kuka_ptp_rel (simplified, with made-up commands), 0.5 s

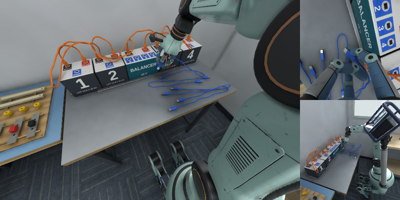R joints 19 -4 93 25 67 22, 484 -58 141, 28 24 -93, 67 -74 1, 21, tips 0 28 102, 12 2 149, -14 3 149. Torso joints 34. Base. Camera 87 180 448, 54 -24 -81, -41 -91 0

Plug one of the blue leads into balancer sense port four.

PTP_REL {A1 -4.69, A2 -1.78, A3 -0.81, A4 -6.59, A5 -12.86, A6 -14.80}
GRIP(5.6)
